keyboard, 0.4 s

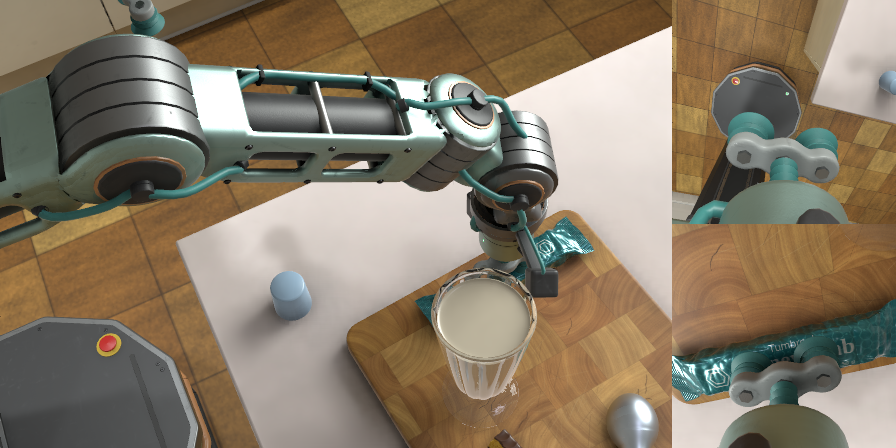R 78 836 462, 0 100 0, -88 0 -48, 0. L -261 613 649, 0 100 0, 41 0 -91, 40. Camera 1777, -10 84 53, 99 11 0

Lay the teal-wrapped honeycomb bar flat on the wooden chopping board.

R> f1 z40
